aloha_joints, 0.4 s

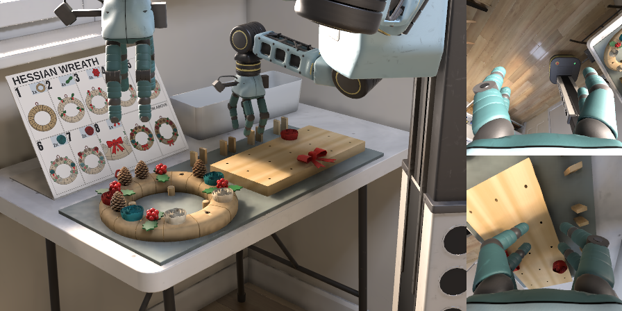R joints -20 6 48 111 20 -100 26, 222 -492 107, 1 0 -100, 39 -92 0, 45, tips 19 -31 131, 19 31 131, -19 31 131, -19 -31 131. L joints 120 69 -106 110 104 -98 131, 427 306 443, 0 0 -100, 0 -100 0, 112, tips 19 66 131, 19 -66 131, -19 -66 131, -19 66 131. Torso joints 810. Base. Camera 341 1297 754, -4 -93 -37, -100 5 -1
[2.094, 1.202, -1.843, 1.924, 1.821, -1.712, 2.285, 1.00, 0.019, 0.066, 0.131, 0.019, -0.066, 0.131, -0.019, -0.066, 0.131, -0.019, 0.066, 0.131, -0.347, 0.106, 0.830, 1.934, 0.342, -1.752, 0.452, 0.41, 0.019, -0.031, 0.131, 0.019, 0.031, 0.131, -0.019, 0.031, 0.131, -0.019, -0.031, 0.131, 0.810, 0.000, 0.000, 0.000]

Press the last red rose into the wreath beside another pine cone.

[2.094, 1.201, -1.843, 1.923, 1.821, -1.712, 2.285, 1.00, 0.019, 0.066, 0.131, 0.019, -0.066, 0.131, -0.019, -0.066, 0.131, -0.019, 0.066, 0.131, -0.376, 0.146, 1.121, 1.781, 0.407, -1.719, 0.496, 0.41, 0.019, -0.030, 0.131, 0.019, 0.030, 0.131, -0.019, 0.030, 0.131, -0.019, -0.031, 0.131, 0.810, 0.000, 0.000, 0.000]
